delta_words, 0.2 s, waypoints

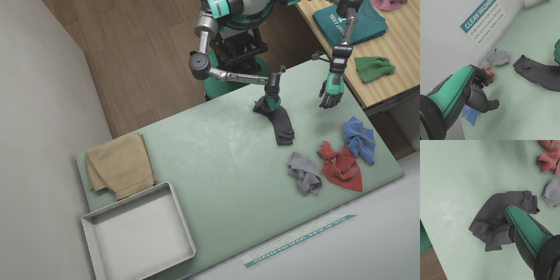R 254 1165 548, -41 88 24, 75 48 -45, 0, tips 16 45 122, 16 60 126, 4 56 125, -12 50 122, -27 52 110. L 491 1055 504, -3 98 -20, 10 20 97, 45, tips 15 -17 125, 21 -77 125, 4 -76 125, -12 -77 122, -28 -79 110. Base. Camera 1206, -2 96 29, 100 2 0

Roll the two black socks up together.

R right 12 down 8 near 8 tipnear 3 tipright 5t503521489i504481493m501493496r500502500l500502500 L down 1 tipaway 0 open 1t500500500i500500499m500500500r500500500l500500500 B500500500
